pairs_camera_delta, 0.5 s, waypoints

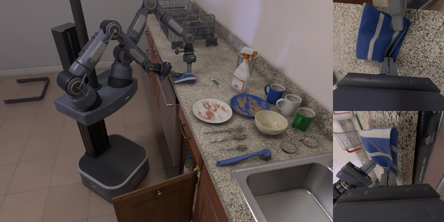R 61 -249 1512, 79 13 59, -51 67 53, 2. L 156 -258 1524, 6 95 31, -29 -28 91, 2. Camera 1555, 0 -78 -62

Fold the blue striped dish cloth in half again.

R: position x=+8 y=+2 z=+0 rotation rx=-0.1 ry=-0.3 rz=+0.1 grip=-2 | L: position x=+8 y=+1 z=+2 rotation rx=+0.5 ry=+0.1 rz=-0.3 grip=-2
